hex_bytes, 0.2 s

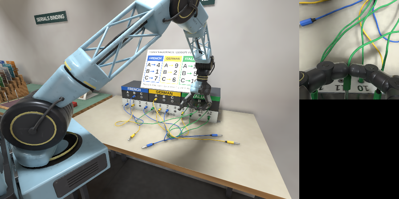R 279 386 814, -8 99 -8, -92 -4 40, 0, tips 0 -13 158, 30 100 174, 0 8 160, -30 95 176. Base. Camera 501, -1 36 93, 100 2 0

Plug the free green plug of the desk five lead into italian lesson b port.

7B580181080680C810FFF8008008008007D4810800800800800800800800800800
